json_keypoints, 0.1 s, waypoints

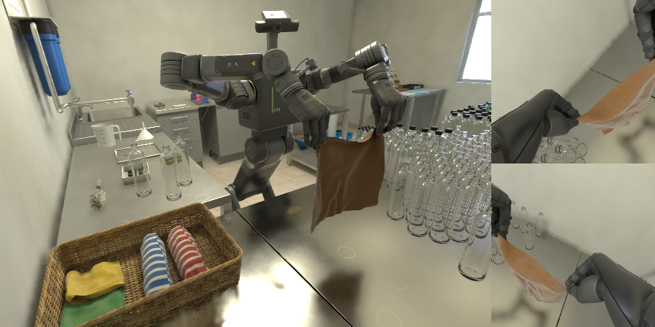R 504 -274 392, 2 24 -97, 100 -9 0, 0, tips 13 42 124, 22 51 126, 2 46 125, -13 47 121, -27 49 109. L 553 -66 392, 0 0 -100, -93 36 0, 0, tips 15 -49 123, 24 -53 127, 4 -50 125, -12 -47 122, -28 -48 109. Base. Camera 944 -806 604, -77 52 -38, 57 82 -4
{"right": {"points": [501.7, -302.8, 508.7, 494.3, -272.9, 392.3, 514.3, -274.7, 392.3], "thumb": [13.4, 41.9, 124.4], "index": [22.0, 50.6, 125.7], "middle": [2.5, 46.2, 124.9], "ring": [-12.7, 47.1, 121.2], "little": [-27.4, 48.9, 109.5]}, "left": {"points": [553.2, -65.8, 512.2, 543.9, -62.4, 392.2, 562.5, -69.6, 392.2], "thumb": [14.7, -49.0, 123.4], "index": [24.1, -53.4, 126.5], "middle": [3.6, -50.1, 125.4], "ring": [-12.2, -47.1, 121.9], "little": [-27.9, -48.5, 109.2]}, "base": [0.0, 0.0, 0.000]}

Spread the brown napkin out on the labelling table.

{"right": {"points": [501.7, -304.2, 508.4, 494.3, -272.9, 392.4, 514.3, -274.7, 392.4], "thumb": [19.0, 72.6, 108.8], "index": [18.7, 30.6, 116.7], "middle": [4.5, 38.6, 120.6], "ring": [-12.6, 47.4, 121.5], "little": [-27.5, 48.8, 109.5]}, "left": {"points": [553.6, -65.5, 512.6, 543.7, -62.2, 392.7, 562.3, -69.5, 392.6], "thumb": [19.1, -76.3, 108.6], "index": [19.2, -34.1, 118.2], "middle": [4.6, -41.3, 121.0], "ring": [-12.2, -48.3, 121.9], "little": [-27.7, -49.2, 109.2]}, "base": [0.2, 0.0, 0.000]}
